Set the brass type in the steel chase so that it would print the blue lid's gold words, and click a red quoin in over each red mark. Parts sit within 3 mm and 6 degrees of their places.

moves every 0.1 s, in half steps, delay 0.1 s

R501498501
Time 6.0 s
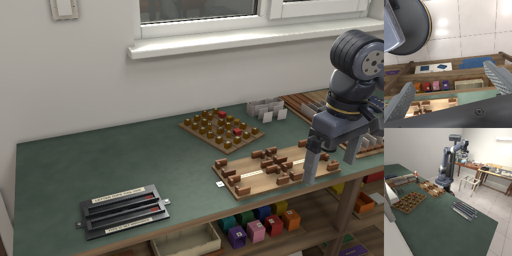C531 R568605387500600500416500446110e645576403

B501503499
B504509497
B507519494
B511529491
B514537488
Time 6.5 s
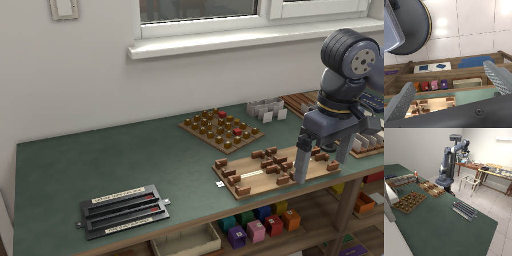C531 R562605387500600500415500447110e641576403

B517544486
B519550484
B521555482
R501500501 B523559481
B524562480
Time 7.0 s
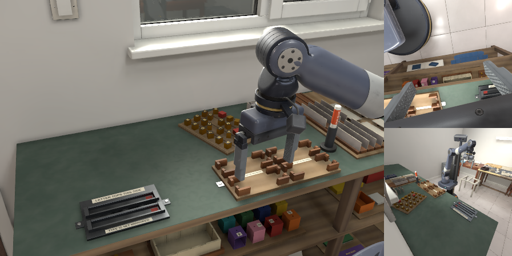C531 R534605389500600500412500453110e615576400

B525563480
B524562480
B523560481
B522557482
B521552483
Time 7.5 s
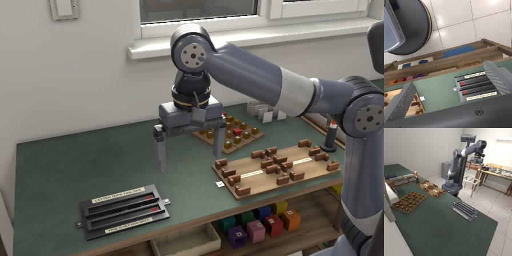C531 R497605394500600500409500459110e579576399

B518547485
B515539487
B512531490
B509522493
B505513496
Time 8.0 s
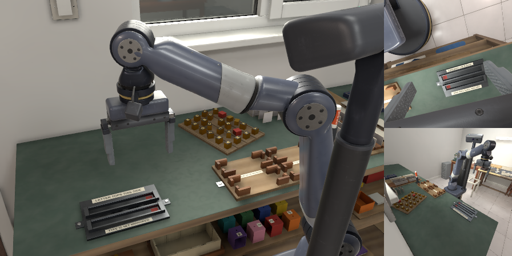C531 R474605399501600500407500464110e555576400

hold
hold
B500500500
R500494500
R500484500e497484501
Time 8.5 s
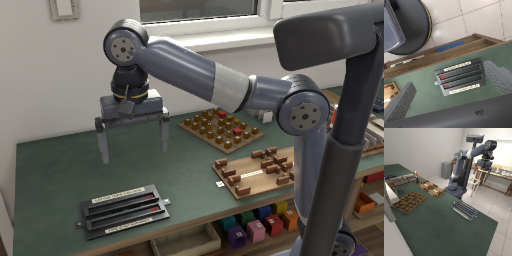C531 R472605399500600500407500464110e551576400

R502468501e500466500
R502454501e500458500
R502448501e497460501
R503448499e498458499
R503452499e500456500
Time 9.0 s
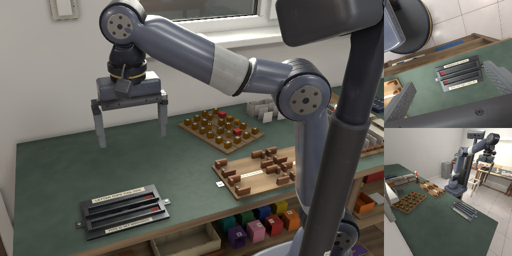C531 R472594399500600500407500464110e550568400

R502456501e500456500
R502456501e500458500
R502456501e500458500
R502456501e500458500
R502456501e500458500
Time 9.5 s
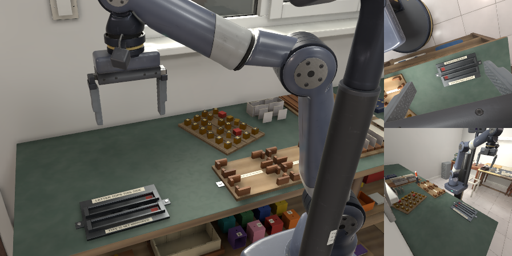C531 R472582399500600500407500464110e550555400

R503462499e503456499
R504476501e504464501
hold
R502498501
hold
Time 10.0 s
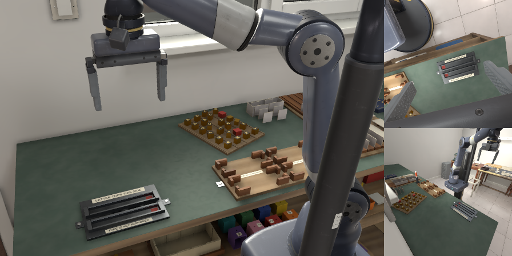C531 R472576399500600500407500464110e551546400

hold
hold
R513508528500500500460
R524520559500498500500
R535530585
R540536600500498500500
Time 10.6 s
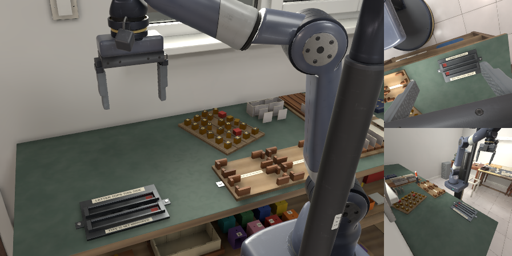C531 R474578406500600500407500464095e554545401

R543540609502496501500
R544542615502496501500
R546544613502496501500
R544544615503496499500
R546544613503494499500
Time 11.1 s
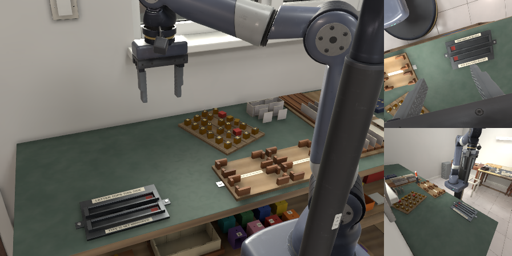C531 R485589435500600500408500461070e564543406

R546546613503494499500
R544548615502494501500
R544550615502494501500
R546550613503494499500
R542548611503492499500
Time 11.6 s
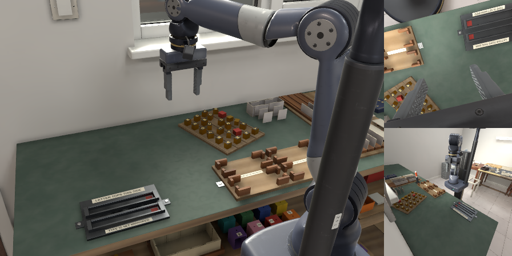C531 R497603466499600500410500456070e564543414

R544550612503492499500
R544552612503492499500
R542554611503492502500
R542554608503492502500
R543556609503492499500
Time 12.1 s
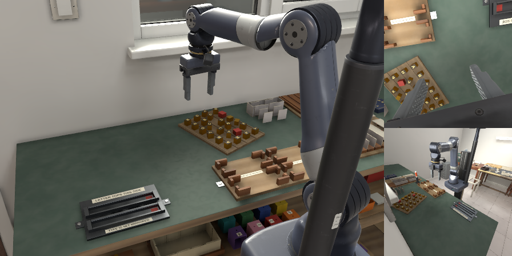C531 R509617496499600501414500450070e560548429

R542558611503492499500
R541560610502490501500
R541560606502490501500
R541562606504492501500
R540562603504492501500
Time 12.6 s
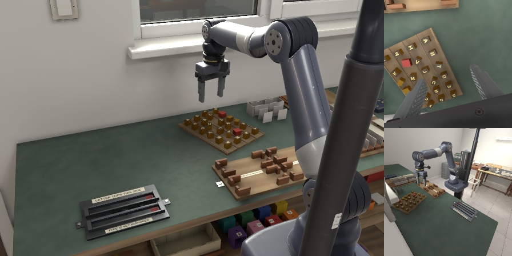C531 R520633526498600502418500442070e557560450

R540566600502490501500
R538570599502490501500
R537568593502492501500
R534564584502494501500
R525552564503496499500
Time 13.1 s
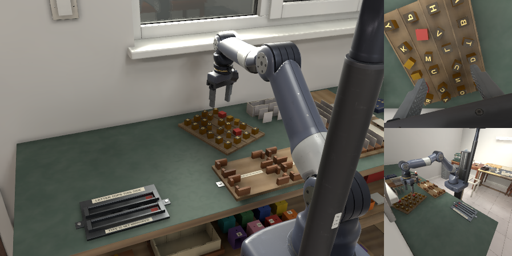C531 R530652554497600503423499436070e558582473

R516538541503498499500
R507518522
hold
hold
hold
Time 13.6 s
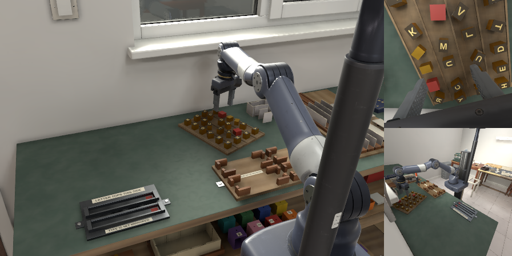C531 R534661564497600503425500434070e559597481

R501498498
hold
R502498497
R502496497
hold
hold
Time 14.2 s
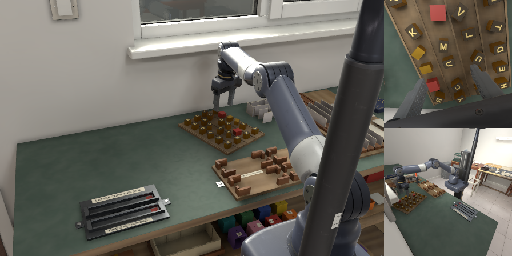C531 R534660564497600504425500434070e559596481

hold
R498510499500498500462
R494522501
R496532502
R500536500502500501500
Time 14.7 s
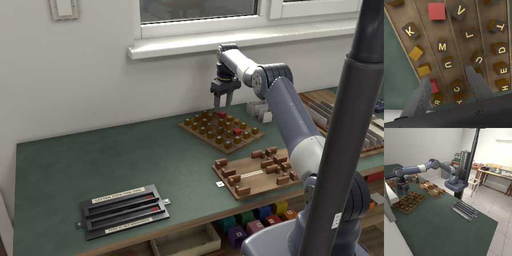C531 R533663565497600504425500434051e558598481

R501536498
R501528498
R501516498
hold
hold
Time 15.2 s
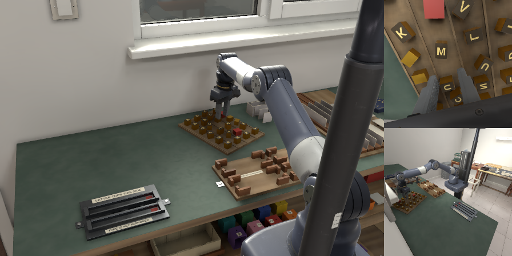C531 R533671565497600504425500434032e558599482

R494496513507500507500
R489496528513500513500
R485496533515500514500
R488498530514500512500
R494498517510500507500
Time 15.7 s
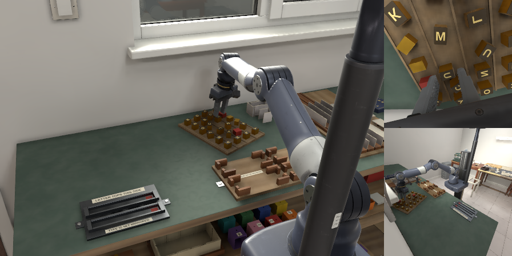C531 R530671571488598513425500434032e559600482

R498498503
hold
hold
R500508500
R500518500
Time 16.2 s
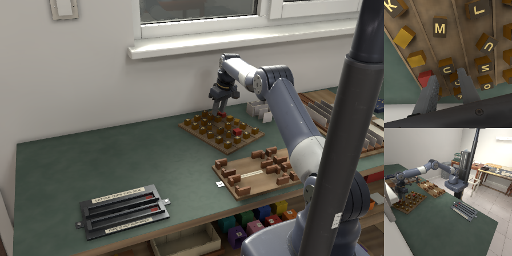C531 R530671572486598516425500434032e559599482

R501522498
R502522497
R501516498
R501510498499500502468
hold
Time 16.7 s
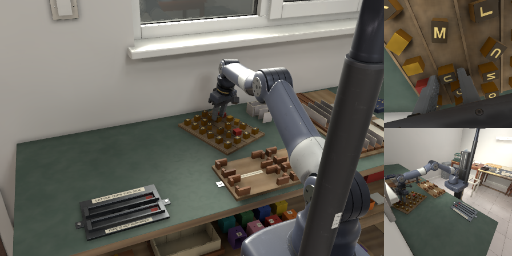C531 R530676572486598515425500434032e559601483

hold
hold
R500492500
R500472500
R499448494
